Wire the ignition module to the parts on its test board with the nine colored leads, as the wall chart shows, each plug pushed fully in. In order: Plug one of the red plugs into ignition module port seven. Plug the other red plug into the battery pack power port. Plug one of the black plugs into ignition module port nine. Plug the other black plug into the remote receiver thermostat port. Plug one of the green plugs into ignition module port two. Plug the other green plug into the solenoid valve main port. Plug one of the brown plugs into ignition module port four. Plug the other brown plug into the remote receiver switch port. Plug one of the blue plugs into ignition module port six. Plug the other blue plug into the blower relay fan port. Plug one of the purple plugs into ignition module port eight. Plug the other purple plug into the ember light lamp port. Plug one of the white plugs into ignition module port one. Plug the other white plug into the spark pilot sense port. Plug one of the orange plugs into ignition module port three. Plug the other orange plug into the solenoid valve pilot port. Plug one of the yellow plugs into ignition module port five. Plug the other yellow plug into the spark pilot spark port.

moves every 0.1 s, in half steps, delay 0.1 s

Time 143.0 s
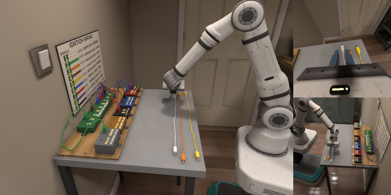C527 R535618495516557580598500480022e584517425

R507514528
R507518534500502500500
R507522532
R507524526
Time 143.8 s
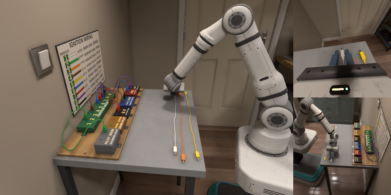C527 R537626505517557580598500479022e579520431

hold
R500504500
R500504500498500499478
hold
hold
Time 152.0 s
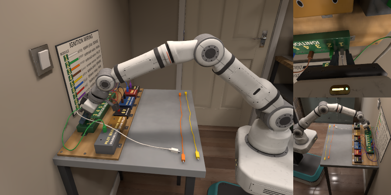C527 R425615415443582508486500401022e548542410

R538444495496502488500
R551428493493506478500
R564420489489508466500
R576420483484508456500
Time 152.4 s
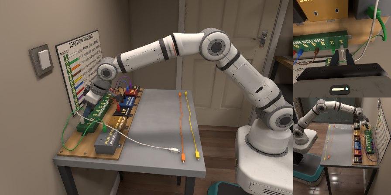C527 R433604414450587506484498401022e553537409

R587432477483510449500
R601448469482510444500
R608472461481510442500
R614492457479512441500
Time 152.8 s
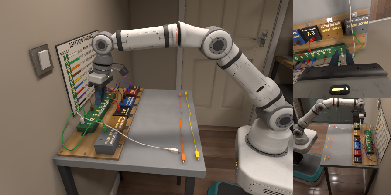C527 R451590409484599497476493403022e553536409

R615514455479512441500
R613528454479510441500
R608540455482510440500
R605548458482512440500
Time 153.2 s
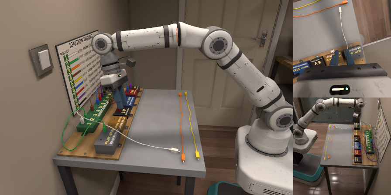C527 R476592399525595482464492407022e554536409

R598556459481512442500
R592560464480512446500
R582562464484510451500
R571560469487508461500
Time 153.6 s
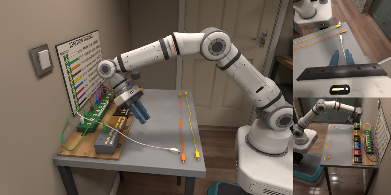C527 R497603390559573466454496411022e552537409

R557556474492504476500
R541546481496502488500
R526530486
R514518492
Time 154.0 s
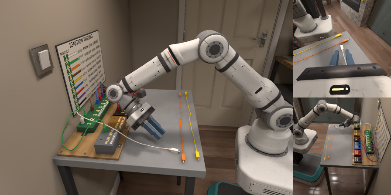C527 R510615384571558460450500413022e551539409

R505508498
R503504499
hold
hold
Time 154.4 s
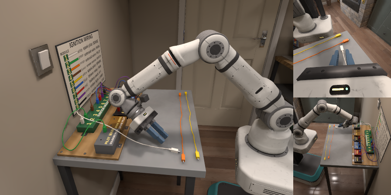C527 R512618383571557459450500413022e551539408

hold
R506504496
R515508493
R526512488
R532518484498502499500
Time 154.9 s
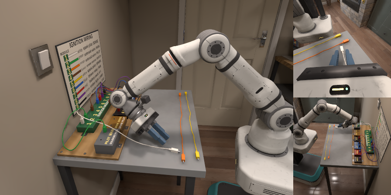C527 R513619383571558460450500413022e551538408

R530524483
R523526489
R513524494
R505522498
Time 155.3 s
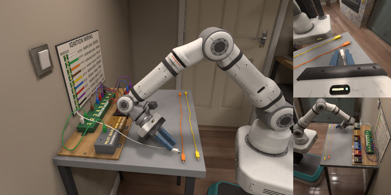C527 R519624380571557458450500414022e553536407

R503518499
R503512499
hold
R503510499500500500479
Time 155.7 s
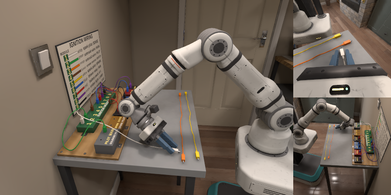C527 R520626379571557458450500414021e552537406

hold
hold
R501510498501500503500
hold
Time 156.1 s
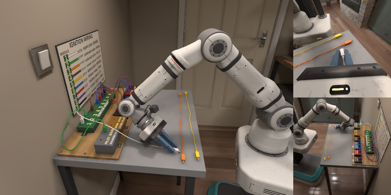C527 R521626380572556459450500414012e552538407

hold
hold
hold
R498494495500500504500
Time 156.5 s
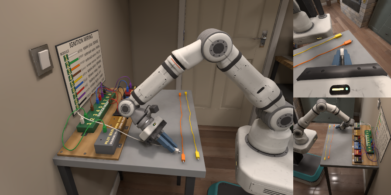C527 R520626380572556459450501413011e552538406

R494474498501500509500
R492440505506498519500
R485414512509496527500
R475402514513492535500
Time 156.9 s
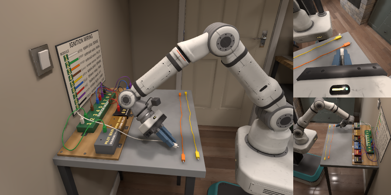C527 R519618380566565462451498413011e557533406

R461404524515490542500
R444414535515490546500
R430428546516490549500
R413446555518490549500
